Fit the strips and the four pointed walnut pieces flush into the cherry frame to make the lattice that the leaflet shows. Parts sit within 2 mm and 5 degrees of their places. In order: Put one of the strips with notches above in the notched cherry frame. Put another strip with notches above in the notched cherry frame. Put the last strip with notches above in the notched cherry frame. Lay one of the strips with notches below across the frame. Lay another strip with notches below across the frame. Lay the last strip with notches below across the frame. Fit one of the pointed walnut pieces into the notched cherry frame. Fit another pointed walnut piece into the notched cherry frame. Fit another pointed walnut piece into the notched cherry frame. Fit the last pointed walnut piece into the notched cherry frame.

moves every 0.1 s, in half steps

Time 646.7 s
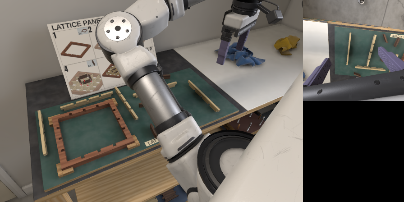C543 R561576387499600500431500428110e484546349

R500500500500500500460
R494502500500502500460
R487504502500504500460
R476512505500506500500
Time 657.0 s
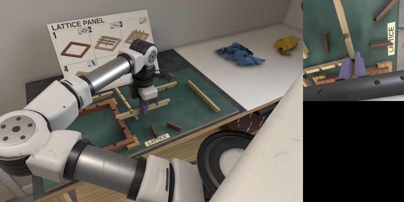C543 R497627378500600500545500411008e446570300

R586506560501502501500
R582508556
R576508550
R557506538501500499500
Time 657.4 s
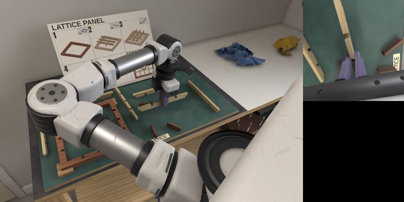C543 R515629390499600500545500411008e453570322

R537506525
R516520512
R504534504
R500530500
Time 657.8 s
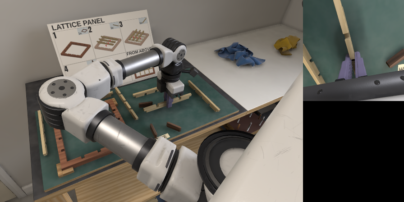C543 R518634392499600500545500411008e455572327

R500518500
hold
hold
hold
R500504500
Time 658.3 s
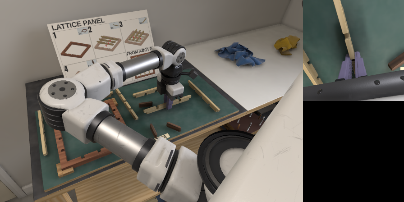C543 R518635392500600501545501411008e455573327

R500510500
R500512500
R499510499500500500510
R500506500500500500508
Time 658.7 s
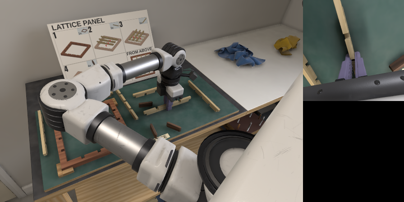C543 R518637392500600501545501411008e454573327

hold
hold
hold
R501506496
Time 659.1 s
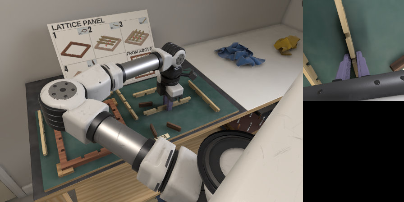C543 R518637392499600501545501411016e454573328

R501504496
R501496496
R501490496500500500484
R500490500500500500500
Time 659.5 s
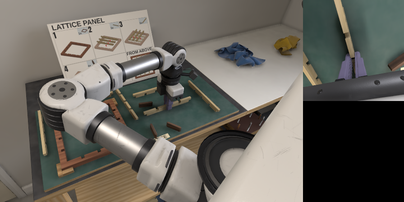C543 R518636392499600501545501411008e454573327

hold
hold
R500498500
R500488500
